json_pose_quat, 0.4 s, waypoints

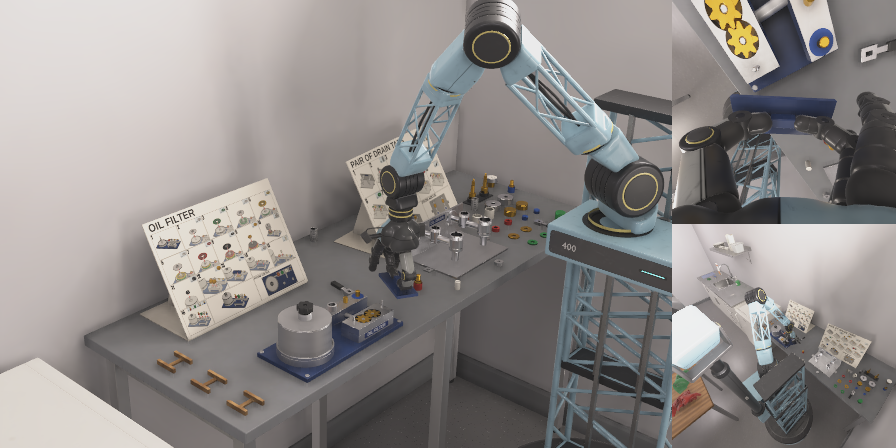R 322 -437 95, 0 0 -100, -50 -86 0, 26, tips 0 -27 157, 30 102 173, 0 22 159, -30 100 174. Base. Camera 2008 852 1209, -68 -61 -41, -67 74 1
{"arm": {"position": [0.322, -0.437, 0.095], "rotation": [0.000, -0.965, 0.261, -0.001], "gripper": 0.026, "thumb": [0.000, -0.027, 0.157], "index": [0.030, 0.102, 0.173], "middle": [0.000, 0.022, 0.159], "ring": [-0.030, 0.100, 0.174]}, "base": [0.000, 0.000, 0.000]}

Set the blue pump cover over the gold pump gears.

{"arm": {"position": [0.379, -0.433, 0.127], "rotation": [0.000, -0.848, 0.529, 0.001], "gripper": 0.011, "thumb": [0.000, -0.016, 0.152], "index": [0.030, 0.099, 0.175], "middle": [0.000, 0.005, 0.151], "ring": [-0.030, 0.098, 0.175]}, "base": [0.000, 0.000, 0.001]}
